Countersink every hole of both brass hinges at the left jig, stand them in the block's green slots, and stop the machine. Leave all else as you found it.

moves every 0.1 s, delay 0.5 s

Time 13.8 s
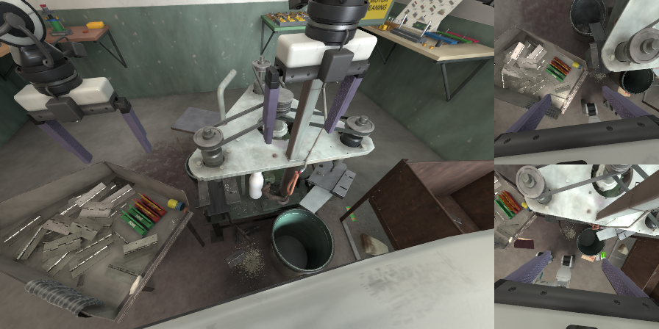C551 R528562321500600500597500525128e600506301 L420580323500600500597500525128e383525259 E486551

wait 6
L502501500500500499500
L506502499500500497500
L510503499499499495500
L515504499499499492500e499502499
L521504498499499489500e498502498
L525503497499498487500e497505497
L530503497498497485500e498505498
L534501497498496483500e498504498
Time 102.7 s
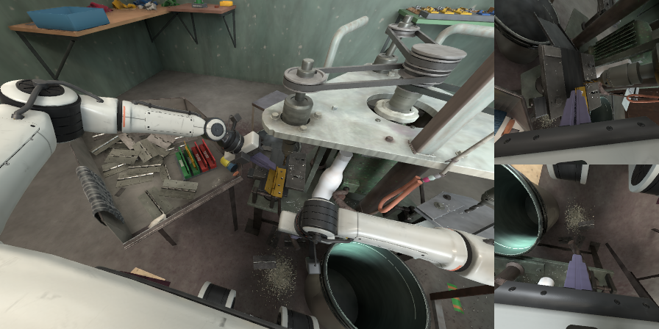C548 R539643303505597524403499526000e605570260 L523619352570571510571432481002e417539314 E515548

R494449504502502511522 L500486477506508499500
R478459511502503513500 L500493488503504499500
R464473516502503515500
R460492519502502513500
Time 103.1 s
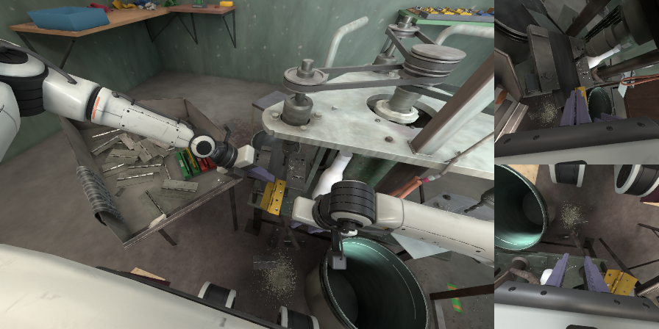C548 R541625303496597526404489527049e612563257 L521615335572568510568433470002e415524313 E515548

R464507519502502510500
R473517515502501506500
R483521511501501503500e490511505
R490521508
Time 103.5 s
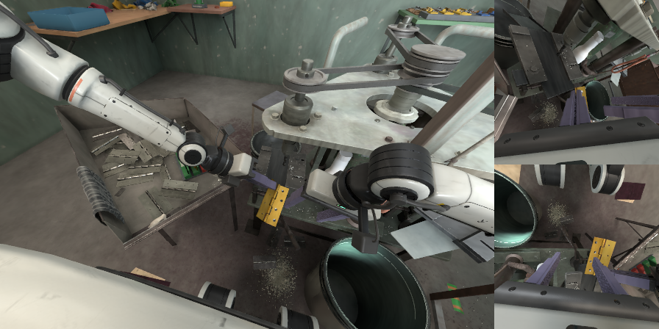C548 R535605306480594529409472530080e617556256 L520610327575566510563435458002e419511311 E515548

R494517507
R497510503
hold
R500500500
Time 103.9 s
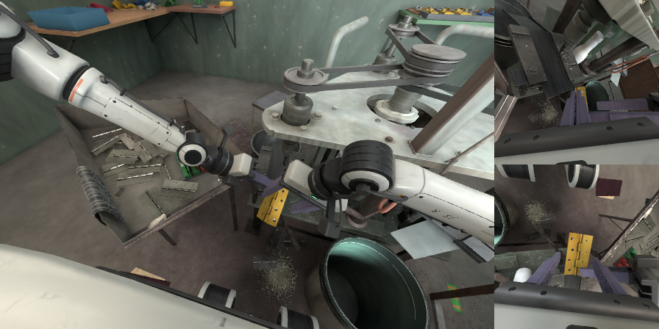C548 R522608313469590531414460531080e610561261 L520610327575566509563435458002e419510311 E515548

hold
hold
hold
hold
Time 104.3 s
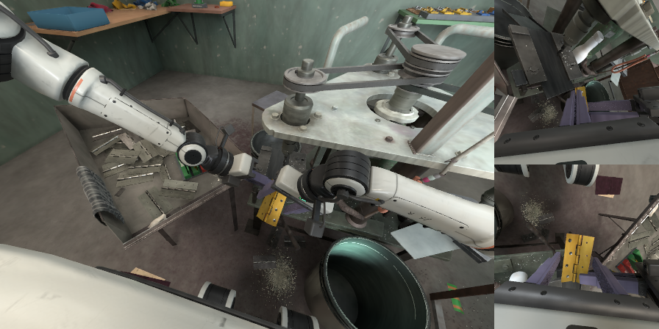C548 R519614315469590531414459532080e607564262 L520610327575566509563435458002e419511311 E515548

hold
hold
hold
hold
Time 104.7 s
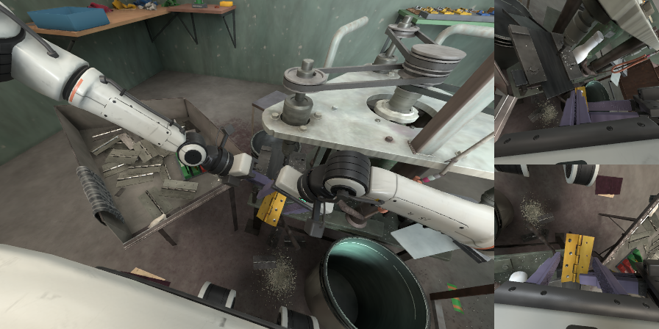C548 R519614315469590532414459532080e607564262 L520610327575566509563435458002e419511311 E515548

hold
hold
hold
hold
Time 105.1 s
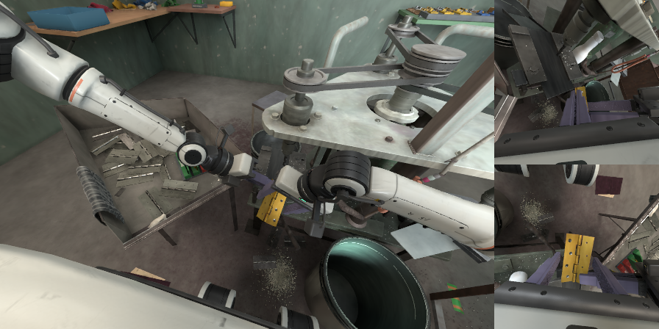C548 R519614315469590532414459532080e607564262 L520610327575566509563435458002e419511311 E515548

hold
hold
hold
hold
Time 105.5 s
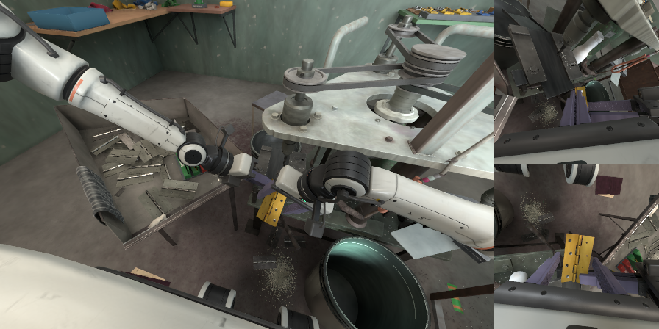C548 R519614315469590532414459532080e607564262 L520610327575566509563435458002e419511311 E515548

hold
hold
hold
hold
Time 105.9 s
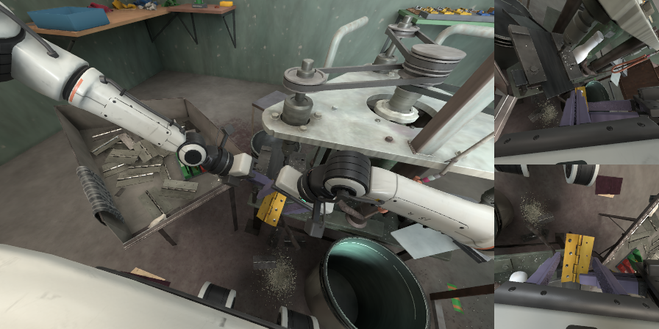C548 R519614315469590532414459532080e607564262 L520610327575566509563435458002e419511311 E515548

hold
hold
R500500500500500500497
hold
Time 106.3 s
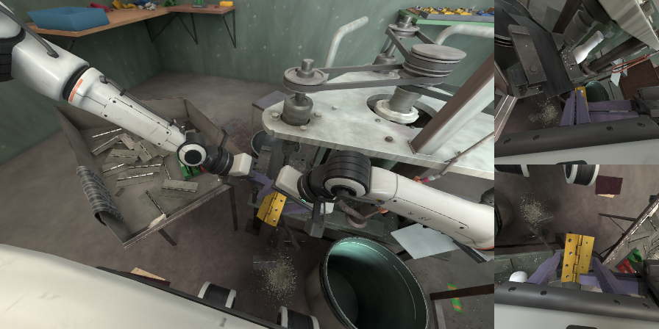C548 R519614315469590532414459532080e607564262 L520610327575566509563435458002e419511311 E515548

hold
R500500500500500500497
R500500500500500500497
hold
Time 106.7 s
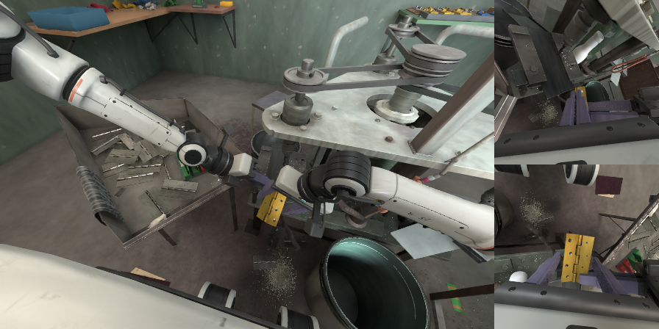C548 R519614315469590532414459532080e607564262 L520610327575566509563435458002e419511311 E515548

R500500500500500500497
hold
R500500500500500500497
hold
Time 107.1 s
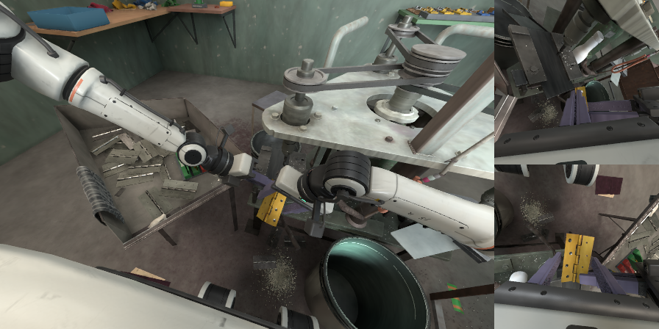C548 R519614315469590532414459532074e607564262 L520610327575566509563435458002e419511311 E515548

R500500500500500500497
hold
R500500500500500500497
hold
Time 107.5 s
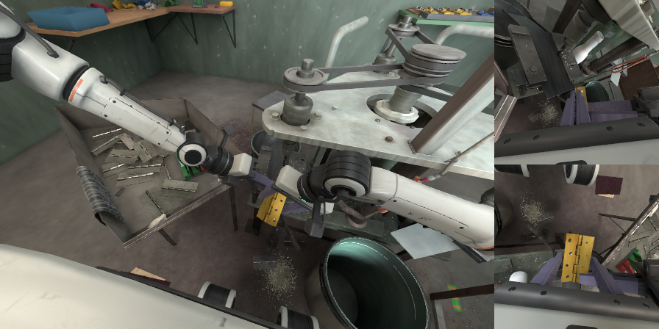C548 R519614315469590532414459532068e607564262 L520610327575566509563435458002e419511311 E515548

R500501500500500500497
hold
R501500500500500500497
hold
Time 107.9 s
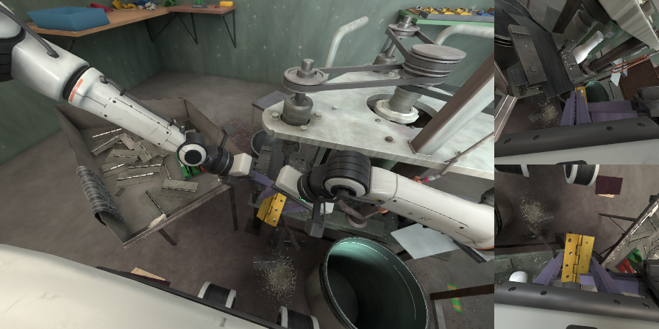C548 R519614315469590532414459532063e607564262 L520610327575566509563435458002e419511311 E515548

R500500500500500500497
hold
hold
hold
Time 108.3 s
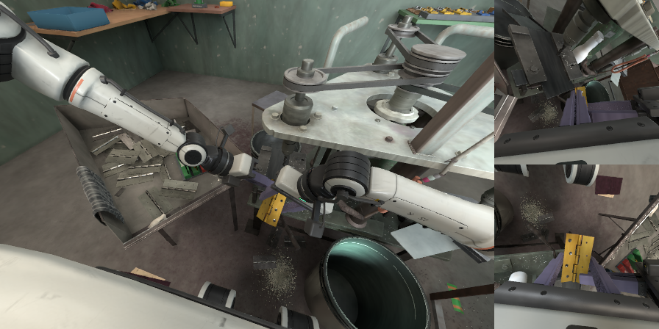C548 R519614315469590532414459532063e607564262 L520610327575566509563435458002e419511311 E515548

L500499499500500500515
hold
hold
L500500500
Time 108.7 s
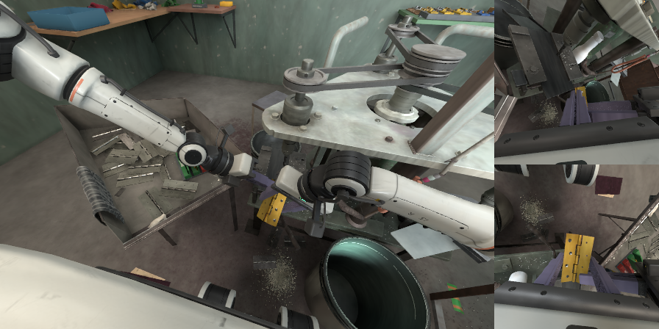C548 R519614315469589532414459532063e607564262 L520610327575566510563435458002e420510311 E515548

hold
hold
L496496500
L490489502
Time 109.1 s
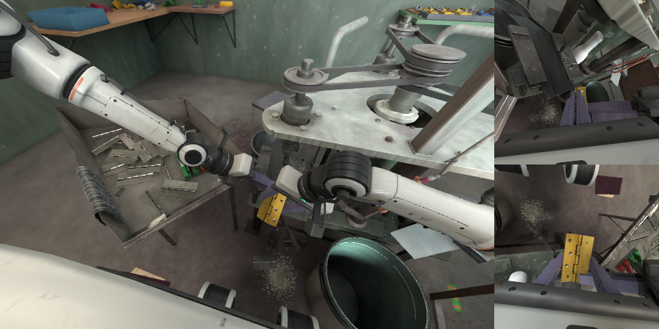C548 R519614315469589532414459531063e607564262 L520610327574566510563435458002e420510311 E515548

R500499500502495498500 L484479503499501500500e451520486
R500499500505487495500 L480471503e444526480
R500499500509476491500 L482471502e455520480
R500500499512464487500 L490480500e475510487
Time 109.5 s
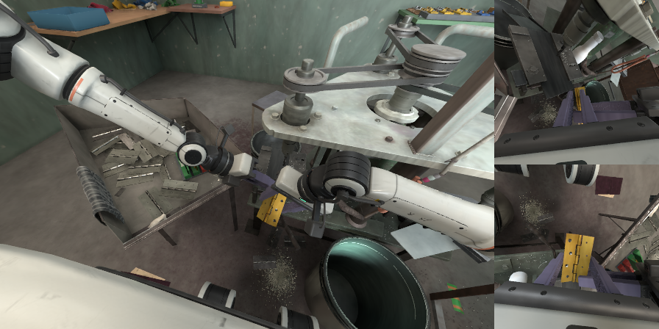C548 R519615315469590532414459532063e607564262 L520609327575566510563435458017e420510311 E515548

R500500500515456485500 L497489499e489507494
R500500500516452483500 Le495507498
R500499500517451482500
R500499500517450483500
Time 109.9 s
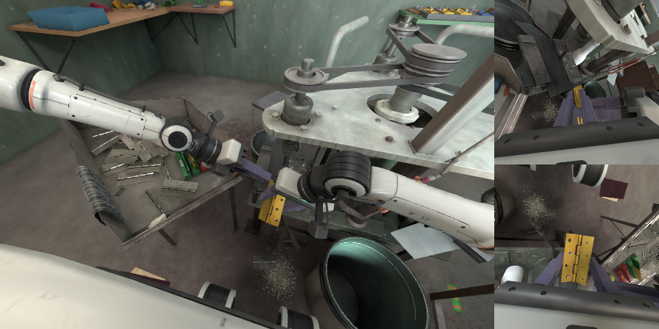C548 R519614315469590532409462517063e608563262 L513599328575566509563435458017e402517305 E515548

R500500500517450483500
R501500500517450482500e502481504 L500500499499501500500
R500499500517450482500
R500499500517451483500
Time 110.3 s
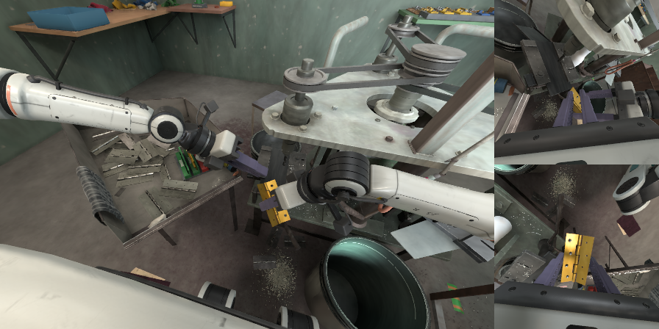C548 R519614315469590532414488450063e609557264 L511595328574566508563435458017e395520301 E515548

R500499500517451483500
R500499500517450482500
R500500500516452483500e498482504 L500502501
R500500500515456484500 L501505501
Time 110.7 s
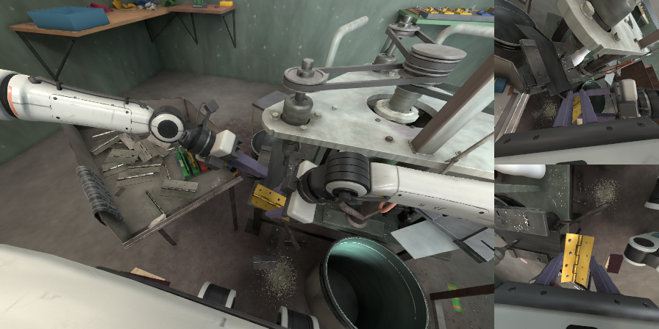C548 R519614315469590532474524407063e610550265 L511595328574566507563434458017e395521301 E515548

R500499500513463487500 L504511500
R500499499509474491500 L507518500e509509508
R501500500505485495497 L511522499e511515510
R500500500 L516523497e515517512
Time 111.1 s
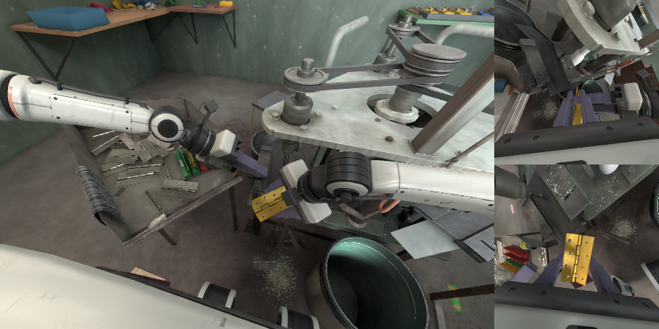C548 R519614315469590532550544425063e610543267 L511595328575566507563434458017e395522301 E515548

R500499500500499499500 L517521496e514516511
L514515497e511513508
L508509498e508507505
L503504499e504503502
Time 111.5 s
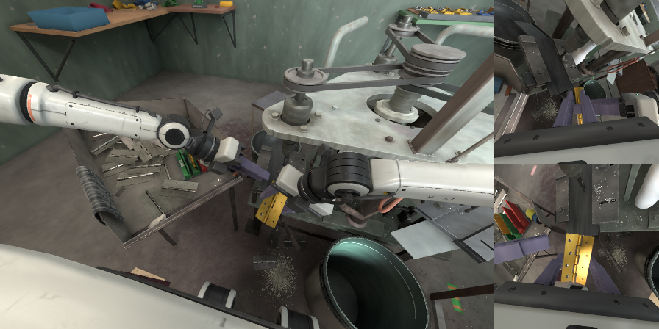C548 R519614315469589532584542466063e609537268 L514601328574566507563434458017e397524303 E515548

hold
hold
hold
L500500500
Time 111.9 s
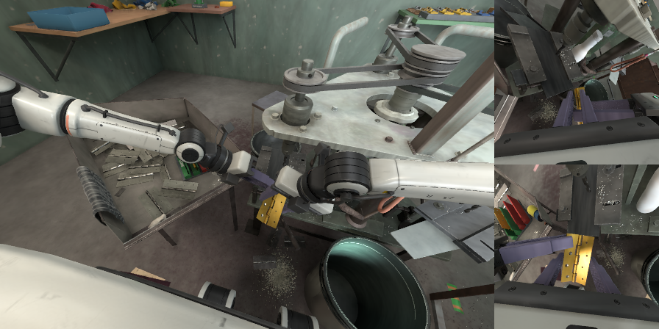C548 R519614315469590531586541469063e609537268 L520609326575566507562434458017e403531308 E515548

hold
hold
L500500500500500500484
R500500500
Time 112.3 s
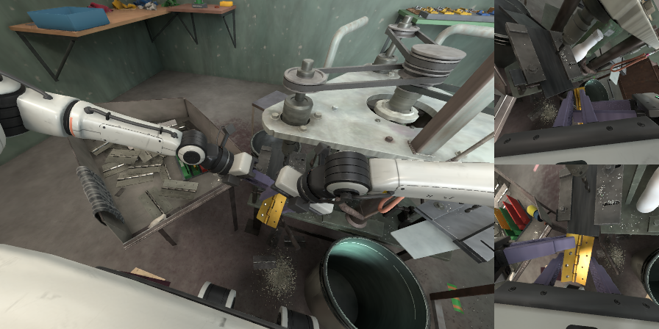C548 R519614315469590531586541469063e609537268 L521610326575566507563434458017e404532309 E515548

hold
hold
hold
hold
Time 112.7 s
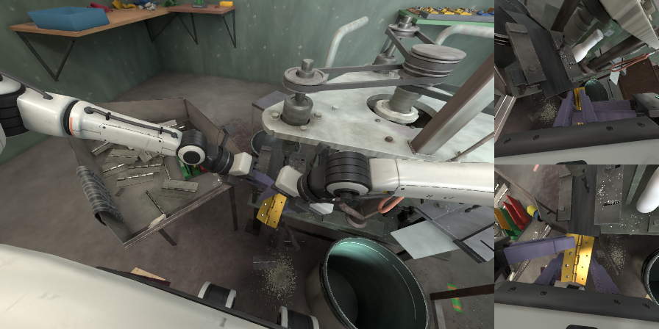C548 R519614315469590532586541468063e609537268 L521610326575566507563434458017e404532309 E515548

hold
hold
R500500500500500500515
hold
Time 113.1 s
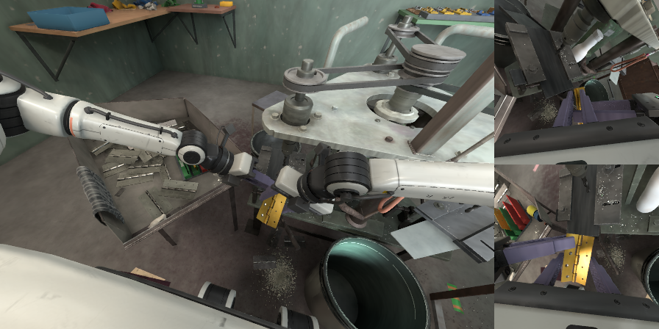C548 R519615315469590532586541468063e609537268 L521610326575566507563434458010e404532309 E515548

hold
hold
R500499500
R502494498
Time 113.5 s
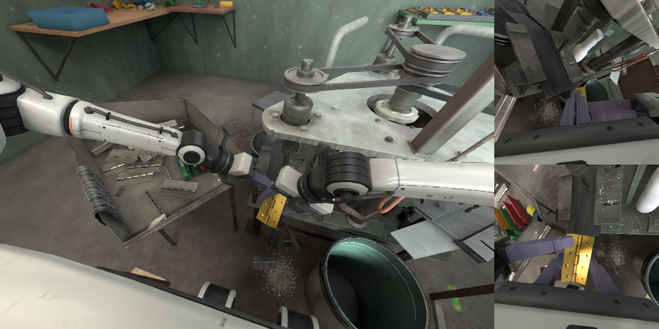C548 R519614315469590531586540469063e609537268 L520610326574566507563434458002e404532309 E515548

R505487495
R508478492
R509472490
R507478492
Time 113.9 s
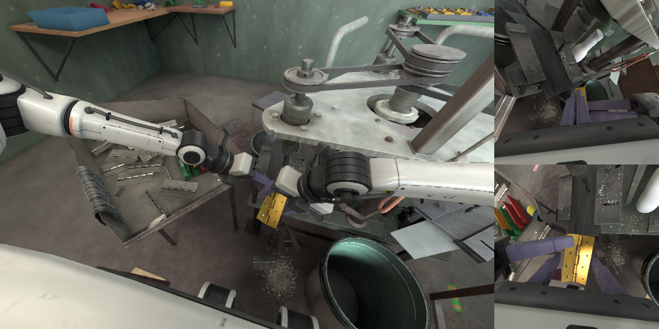C548 R519614315469590531586540469078e609537268 L521610326574566507563434458002e404532309 E515548

R503491497500500500500
hold
hold
hold
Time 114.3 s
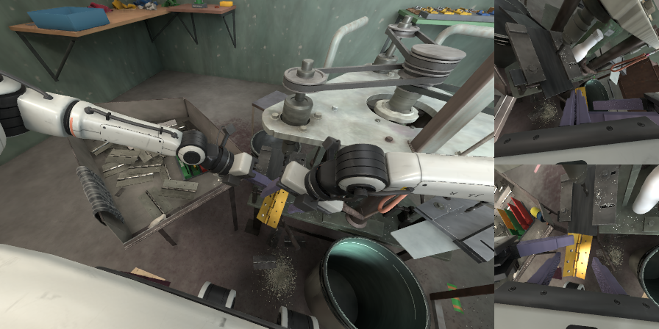C548 R522607313469590532586541469078e611534266 L521610326575566507563434458002e404532309 E515548

hold
hold
R507502496500500498460
R516504492499499496460
